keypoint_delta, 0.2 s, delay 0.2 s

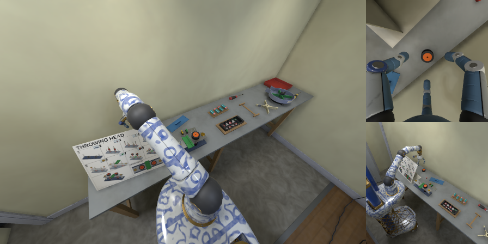R -332 640 556, -1 100 0, -69 0 73, 84, tips 0 -50 147, 43 25 147, -43 25 147. Base. Camera 803, 0 74 67, 100 0 0

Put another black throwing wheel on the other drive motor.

R503503505497502496498499509t500500500i500500500m500500500
